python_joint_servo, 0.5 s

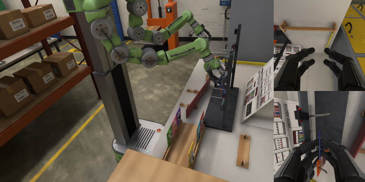R joints -32 20 35 45 139 91 4, 643 81 164, 46 0 -89, -89 -2 -46, 0, tips 19 -5 146, 18 7 146, -18 6 146, -18 -6 146. L joints 54 -14 63 61 63 -103 -107, 483 531 229, 64 0 -77, 0 100 0, 24, tips 19 20 147, 18 -20 147, -18 -20 147, -18 20 147. Torso joints 765. Base. Camera 761 -995 863, -47 68 -56, 87 46 -17
right.servo_j([-0.557, 0.355, 0.610, 0.778, 2.418, 1.587, 0.076])
right.gripper.move(0.000)
right.move_thumb(0.019, -0.005, 0.146)
right.move_index(0.018, 0.007, 0.146)
right.move_middle(-0.018, 0.006, 0.146)
right.move_ring(-0.018, -0.006, 0.146)
left.servo_j([0.945, -0.245, 1.106, 1.069, 1.106, -1.790, -1.876])
left.gripper.move(0.024)
left.move_thumb(0.019, 0.020, 0.147)
left.move_index(0.018, -0.020, 0.147)
left.move_middle(-0.018, -0.020, 0.147)
left.move_ring(-0.018, 0.020, 0.147)
torso.move(0.765)
base.move(0.000, 0.000, 0.000)

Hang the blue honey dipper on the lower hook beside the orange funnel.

right.servo_j([-0.557, 0.356, 0.590, 0.786, 2.420, 1.534, 0.107])
right.move_thumb(0.018, 0.022, 0.127)
right.move_index(0.018, -0.033, 0.116)
right.move_middle(-0.018, -0.032, 0.117)
right.move_ring(-0.018, 0.032, 0.117)
left.move_ring(-0.018, 0.021, 0.146)
